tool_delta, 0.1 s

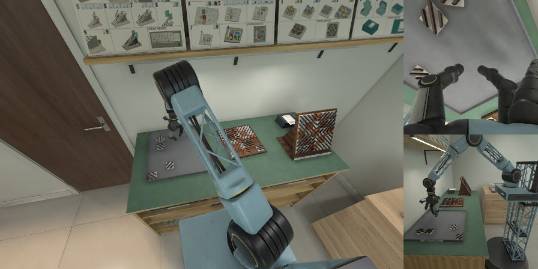R -180 822 747, 0 100 0, 56 0 83, 30, tips 0 -28 176, 30 125 157, 0 26 178, -30 125 157. Base. Head -14 47. Camera 920, 0 73 68, 100 0 0

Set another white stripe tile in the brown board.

R540462504501501501501t500500500i500499501m500500500r500500500 B500500500
